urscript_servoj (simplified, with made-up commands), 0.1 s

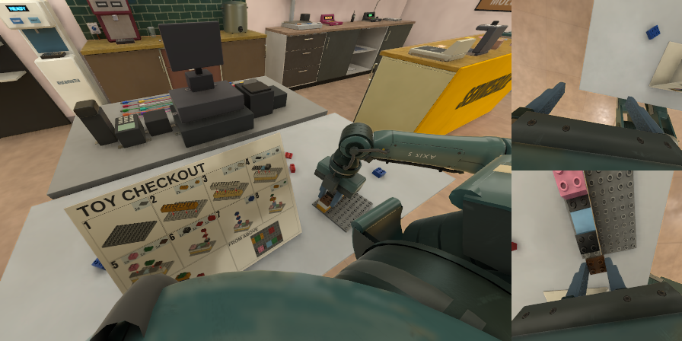R joints 111 99 -124 133 -102 82 -65, 278 -382 71, 1 0 -100, -98 -18 -1, 31. L joints 106 99 -79 131 105 -111 34, 261 400 247, 0 0 -100, 0 -100 0, 110. Torso joints 352. Base. Head -29 45. Camera 101 -39 503, 62 -34 -70, -48 -88 0
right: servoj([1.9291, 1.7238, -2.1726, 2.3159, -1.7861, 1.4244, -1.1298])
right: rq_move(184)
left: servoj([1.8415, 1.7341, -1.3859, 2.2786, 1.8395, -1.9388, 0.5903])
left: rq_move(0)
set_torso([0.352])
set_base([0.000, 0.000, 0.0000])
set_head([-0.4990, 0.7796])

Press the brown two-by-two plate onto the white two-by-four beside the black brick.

right: servoj([1.9174, 1.7203, -2.1803, 2.3073, -1.7946, 1.4084, -1.1352])
right: rq_move(255)
set_base([0.000, 0.000, 0.0003])
set_head([-0.4971, 0.7794])
